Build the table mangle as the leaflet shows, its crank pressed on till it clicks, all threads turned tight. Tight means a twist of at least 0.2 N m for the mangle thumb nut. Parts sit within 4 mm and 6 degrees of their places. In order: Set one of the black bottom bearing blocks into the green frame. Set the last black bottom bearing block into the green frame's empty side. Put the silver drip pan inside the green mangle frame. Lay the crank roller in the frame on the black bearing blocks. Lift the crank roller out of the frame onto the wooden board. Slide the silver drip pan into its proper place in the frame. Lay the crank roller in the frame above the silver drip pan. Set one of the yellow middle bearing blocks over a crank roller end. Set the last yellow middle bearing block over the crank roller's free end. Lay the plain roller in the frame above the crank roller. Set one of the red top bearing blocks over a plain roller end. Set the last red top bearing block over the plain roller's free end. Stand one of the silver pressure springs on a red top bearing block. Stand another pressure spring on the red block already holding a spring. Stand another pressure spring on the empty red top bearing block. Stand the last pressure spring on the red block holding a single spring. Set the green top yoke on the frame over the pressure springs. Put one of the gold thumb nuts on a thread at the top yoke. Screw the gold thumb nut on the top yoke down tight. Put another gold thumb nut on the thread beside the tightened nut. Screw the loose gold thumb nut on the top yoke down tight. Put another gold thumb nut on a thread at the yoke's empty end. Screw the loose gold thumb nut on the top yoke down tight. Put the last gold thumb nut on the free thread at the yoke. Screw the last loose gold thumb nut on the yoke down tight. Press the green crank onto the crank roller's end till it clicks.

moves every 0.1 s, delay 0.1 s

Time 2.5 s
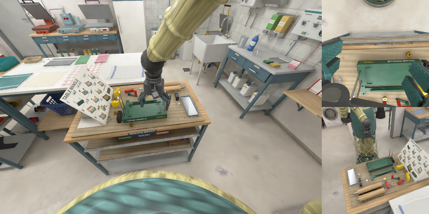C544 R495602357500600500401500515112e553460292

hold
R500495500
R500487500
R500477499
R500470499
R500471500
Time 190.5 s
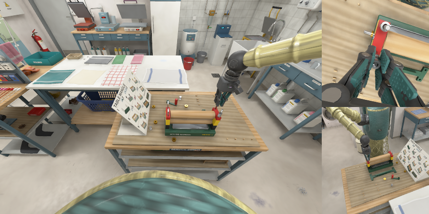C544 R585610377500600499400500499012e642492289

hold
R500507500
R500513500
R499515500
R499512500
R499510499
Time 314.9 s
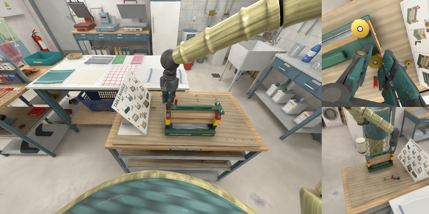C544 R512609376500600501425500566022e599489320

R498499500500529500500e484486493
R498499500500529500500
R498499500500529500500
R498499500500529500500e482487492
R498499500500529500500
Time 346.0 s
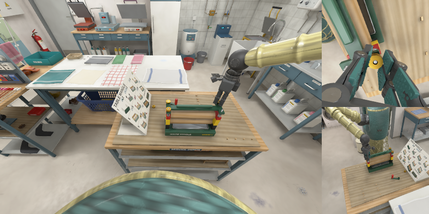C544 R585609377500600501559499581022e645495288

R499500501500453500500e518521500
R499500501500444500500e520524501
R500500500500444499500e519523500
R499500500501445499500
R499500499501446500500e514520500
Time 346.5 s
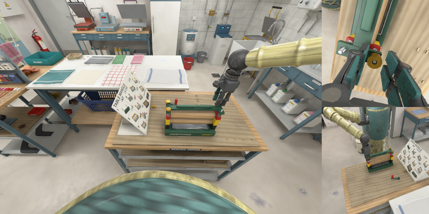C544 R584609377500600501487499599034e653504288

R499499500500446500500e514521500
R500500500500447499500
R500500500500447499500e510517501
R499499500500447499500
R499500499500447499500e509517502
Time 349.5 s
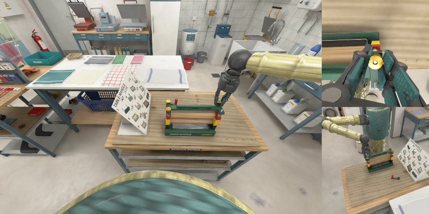C544 R584609377500600501591501460022e668534291

R499499501500553501500e497491499
R499499501500553501504
R499499501500554501500e497490498
R499499501500554501500e497492499
R499499501500553501500
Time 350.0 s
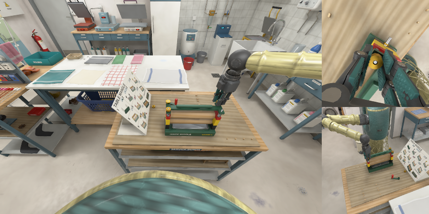C544 R584609377500600501516501401022e666529290

R499499501500553501500e496490499
R499499501500553500500
R499499501500553501500e496489498
R499499501500554501500e496490499
R499499501500554501500
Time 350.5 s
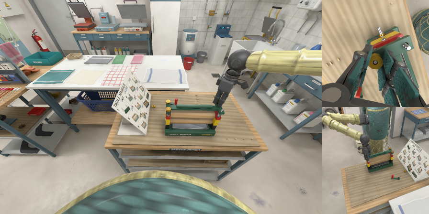C544 R584609377500600501427501432022e664523290

R499499501500553501500e493487499
R499499501500553501500
R499499501500553501500e493487499
R499499501500553501500
R499499501500553501500e492485499
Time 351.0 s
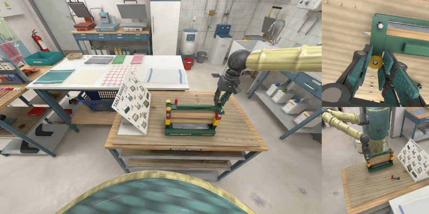C544 R584609377500600501403500524022e660515289

R499499501500554501500
R499499501500554501500e490484499
R499499501500553501500
R499499501500554501500e488482498
R499499501500555501500e487481499
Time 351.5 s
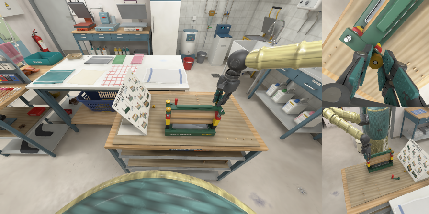C544 R584609377500600501467500595022e654506289

R499499501500556501500e484479499
R499498501500554501500e482478499
R499498501500535500500
R499498501500513500500
hold
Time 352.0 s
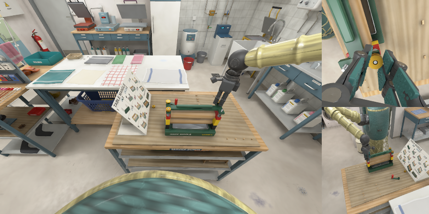C544 R585609377500600501555500583022e646496288

hold
R499498501500477500512e510511500
R499498501501453500500e518521500
R499498501501444500500e520524500
R499501499500444499500e518524501
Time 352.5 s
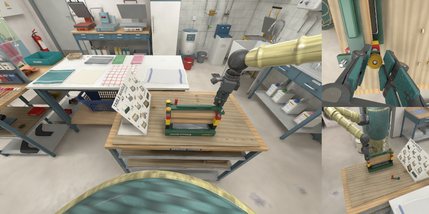C544 R584608377500600501527499596034e650500288

R499501500500445499500
R499500500500446500500e513520500
R500499500500446500500e513520500
R500500499500447499500e512519501
R500500500501447499500
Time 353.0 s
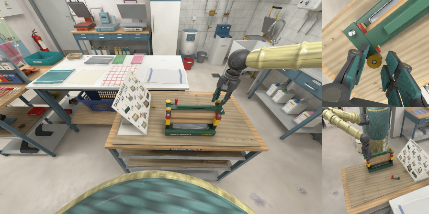C544 R584608377500600501432499573034e658511289

R499500500500447500500e509516501
R499500500500447499500
R499500500500447499500e508515501
R499500500500447500500
R500500500500446500500e507514500
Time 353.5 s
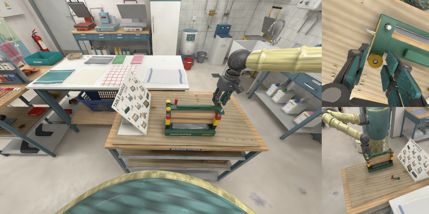C544 R584608377500600501401500483034e662519290

R500500500501446499500
R499500500501447499500e506513501
R499500499500447499500
R500500500500447499500e505512501
R499500500500447500500
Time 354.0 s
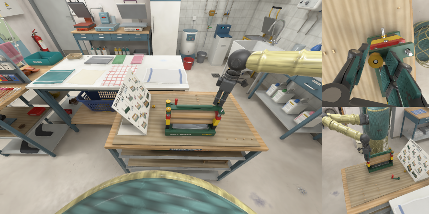C544 R584609377500600501461501408034e665526290

R499499500500447500500e504511501
R499499500500447499500
R500500500500447499500e504511501
R499500500500446500500
R500500500500446500500e504510500
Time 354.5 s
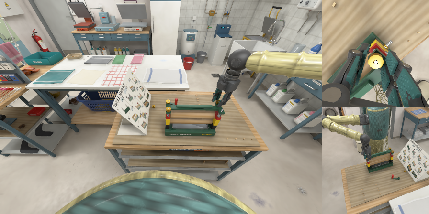C544 R584608377500600501555501417034e667531291

R500499500501447499500
R499500499501447499500e503509501
R498500500500449500500
R500500500500467500500
R500500500500488500500
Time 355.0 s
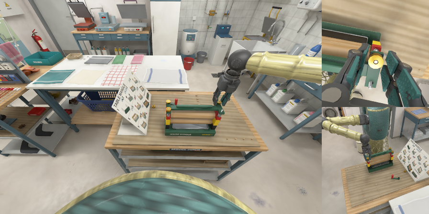C544 R584609377500600501600500500034e669536291

R499499500500498500500
hold
R499500500500502500481
R500500500500519500500e500500500
R500500500500539500500
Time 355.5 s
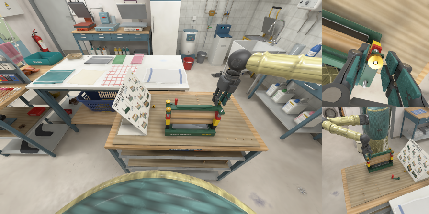C544 R584609377500600501600500510034e669536291

R499500500500549500500e498494500
R499500500500551500500
R499500500500552501500e497492499
R499500500500552501504
R499500500500551501500e497492499
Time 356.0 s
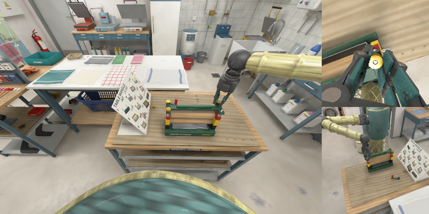C544 R584609377500600501573501432022e668533291

R499500500500552501500
R499500501500553501500e497492499
R499500501500554501500
R499500501500554501500e497491499
R499500501500553501500
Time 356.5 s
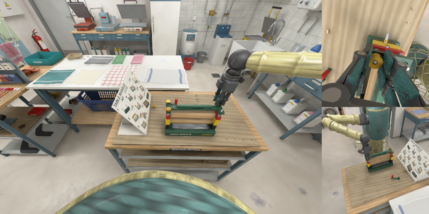C544 R584609377500600501485501401022e666527290

R499500501500553501500e496490499
R499500501500554501500
R499500501500554501500e495489499
R499500501500553501500e495490499
R499500501500553501500
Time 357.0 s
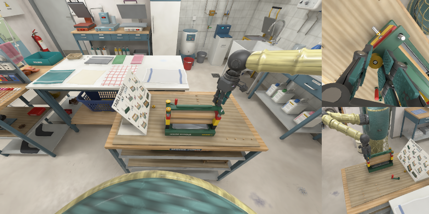C544 R584609377500600501409501459022e663521290

R499500501500554501500e493487499
R499500501500554501500
R499500501500546501500e494489499
R499500501500536501500
R499500501500531501500
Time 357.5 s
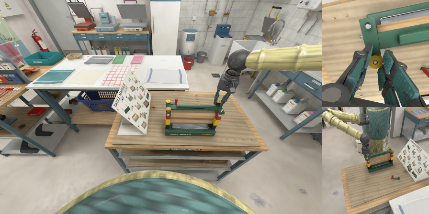C544 R584609377501600501414500551022e659514289

R499500501500529501500e496492499
R499500501500529501500
R499500501500529501500e496492499
R499500501500529501500
R499500501500529500500e494491499
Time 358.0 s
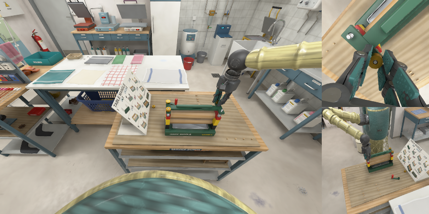C544 R584609377500600501454499589022e656509289

R499500501500524500500
R499500501500516500500
R499500500500497500500
hold
hold
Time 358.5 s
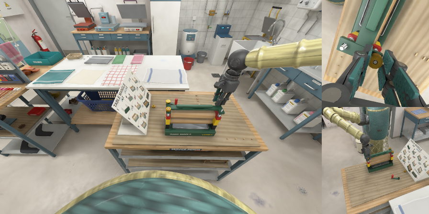C544 R584609377500600500482500598022e654505289

hold
hold
R499500500500499500524
hold
hold
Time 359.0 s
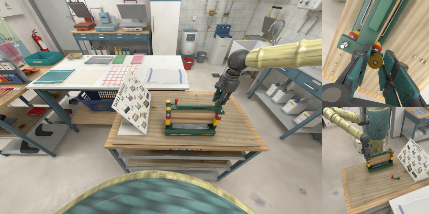C544 R584609377500600500478500598034e654505289

hold
hold
hold
R499488500500499500500e502499496
R497478501500496500500e501497495
R486476506500486500500e495496504
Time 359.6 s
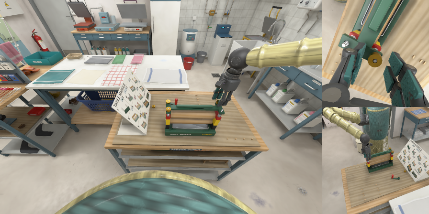C544 R584606377500600500477500597046e654506288

R473484511500475500500e488498517
R461500517500468499500e482503530
R456515520500465499500e478509540
R454522521500464500500e476513544
R454522521500463500500e475515543
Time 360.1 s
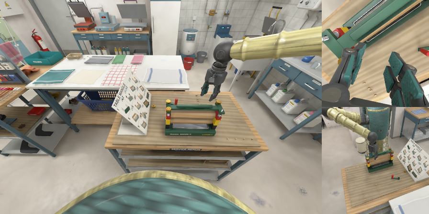C544 R567604384501600500432500573046e647506299

R453522521500463500500e474517542
R453522521501464501500e473519540
R453523521501464501500e472520539
R454523520500463500500e470521538
R454523520500463500500e468523537
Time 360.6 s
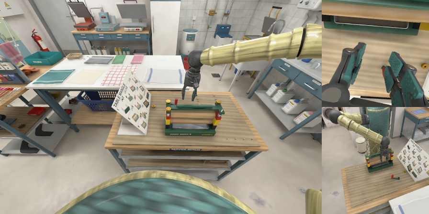C544 R541616395500600500401500513046e631515321

R453522521501464500500e468524534
R453522521501464501500e467525532
R454522521501463501500e465526531
R454523521501463500500e464527529
R454523520501464500500e463527527
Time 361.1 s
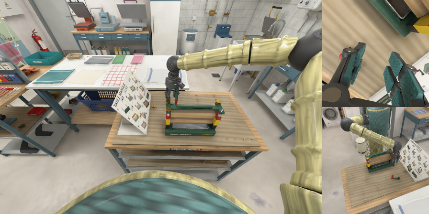C544 R516628405500600500415500447046e612528339

R454523520500464500500e461528525
R455522520500465500500e461529523
R461525518501468501500e466529519
R469527515501473501500e471527515
R482527509501482500500e481523510
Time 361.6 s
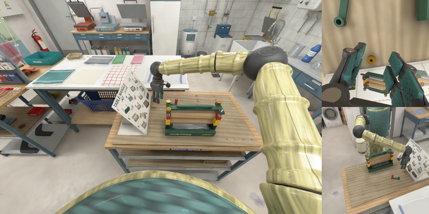C544 R493641414500600499463499407046e592544352

R492522504501490500500
R499513501
R501504500
hold
hold
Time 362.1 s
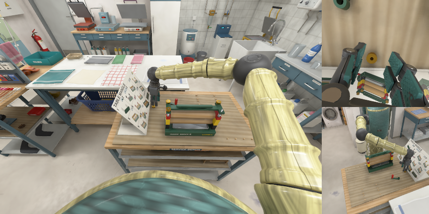C544 R489648416500600500476500403046e586551355

hold
R500508500500500500503
R500517501500500500503
R499524501
R499526501e498517503
R500523500
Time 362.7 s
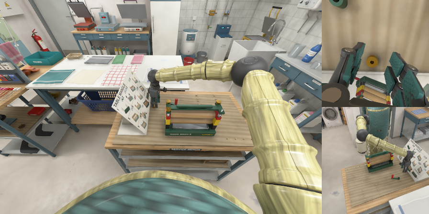C544 R489654416500600500475500403049e585553356

R500517500
R500508499
R499503499
hold
hold
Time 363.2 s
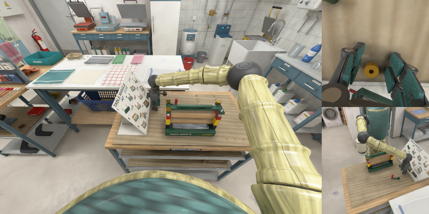C544 R489662416500600500475500403049e584558357

R500500500500500500469
hold
hold
hold
hold
hold
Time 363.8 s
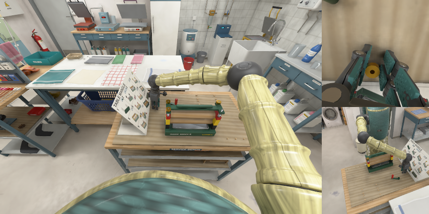C544 R489662416500600500475500403025e584558357

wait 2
R499488499
R500475499500499500500e505487497
R503461497500495500500e509480495
R508454494500490500500e515475492
R517452491500486500500e525473488
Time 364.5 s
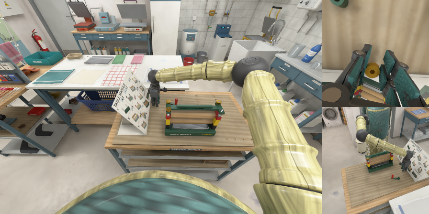C544 R490650415500600500481500402025e586553355

R526456485500482500500e533475485
R534462481499479500500e540480482
R539467478499477500500e543483480
R541470477499476500500e544485478
R541471477499476499500e544487476
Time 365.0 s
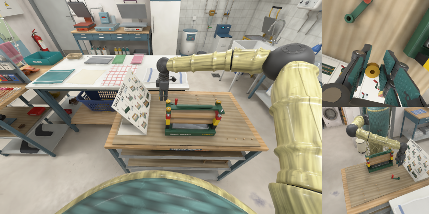C544 R507629407500600501517501402025e605540347

R541471476499476499500e543489474
R542473476499476500500e543491472
R543474476499475500500e543493470
R544475475499474499500e542495469
R544477475499474499500e541497467
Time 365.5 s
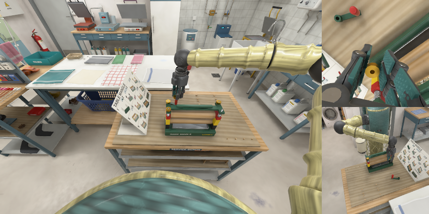C544 R529614395500600501559501419025e628535333

R544479475499474500500e540499466
R545481474499473500500e540502464
R546482474499473499500e539504462
R546485474499472499500e537506461
R546486474499472500500e536508459
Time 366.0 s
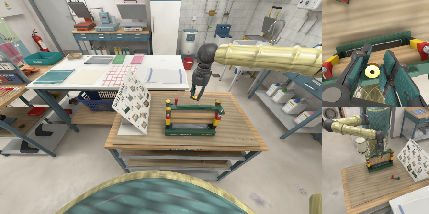C544 R554603382500600501590500457025e651534315

R547486473499472500500e535509457
R547488473500472499500e533511456
R544493475500473499500e529513459
R538500478499475499500
R524510486499482500500
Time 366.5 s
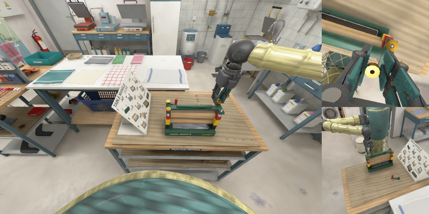C544 R578598369500600501600500507025e669540292

R511517494499490500500
R503513499
hold
hold
hold
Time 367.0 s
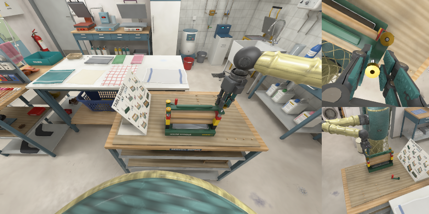C544 R583603366500600500598500520025e674544286

hold
hold
hold
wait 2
R498500500
hold
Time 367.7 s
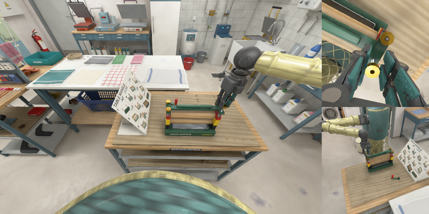C544 R583603366500600500598500520025e674544286

R499499500
hold
R500500500
R500502500
R500504500
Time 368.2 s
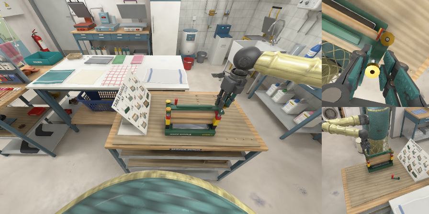C544 R583603366500600500598500520025e674544286

R499505500501500500500
R499506500
R500506500
R500505500
R499505500
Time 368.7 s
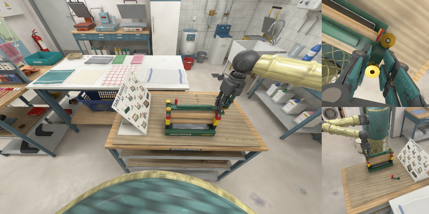C544 R583606366500600501598500520025e674545286

R499499500
hold
hold
hold
hold
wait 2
